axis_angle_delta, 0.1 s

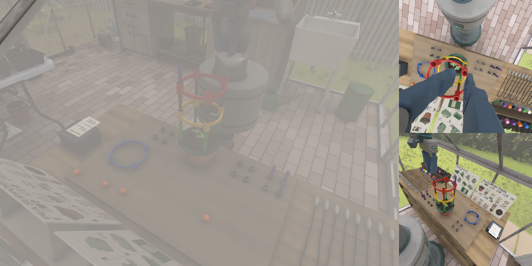R 324 185 1268, 0 -1 -100, -22 97 -1, 21. Base. Camera 885 570 1533, -57 -49 -66, -68 73 4

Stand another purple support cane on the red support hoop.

position: -2.5 4.6 -0.8; rotation: 0.56 0.83 0.01 0.7
base: 0.0 0.0 0.0
